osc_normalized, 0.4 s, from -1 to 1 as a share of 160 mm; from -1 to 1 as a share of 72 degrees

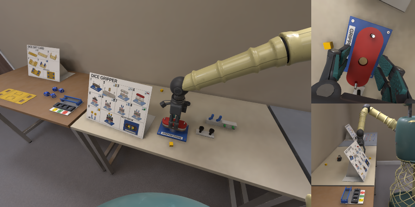R 602 -58 84, 1 0 -100, 98 -22 1, 64. Base. Camera 135 7 606, 76 7 -65, 9 -100 0

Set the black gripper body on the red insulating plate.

[0.000, 0.004, 0.048, 0.000, 0.000, 0.000, -0.15, 0.000, 0.000, 0.000]
